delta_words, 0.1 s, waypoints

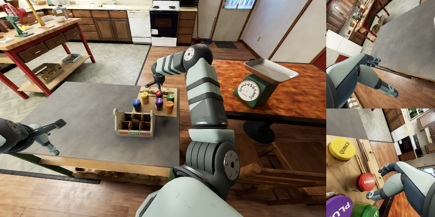R -24 514 645, 18 98 2, -22 2 98, 60, tips 12 3 105, 20 75 106, 5 75 106, -8 34 55. L -373 360 168, 0 100 0, 77 0 -64, 81, tips 13 10 103, 18 -89 104, 3 -89 105, -11 -90 102. Base. Head -50 48. Camera 641, 0 74 67, 100 0 0

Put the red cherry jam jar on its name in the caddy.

R left 3 down 23 near 3 cw 1t500501500r500500499 L away 1 tipaway 0 B501500500 E503500
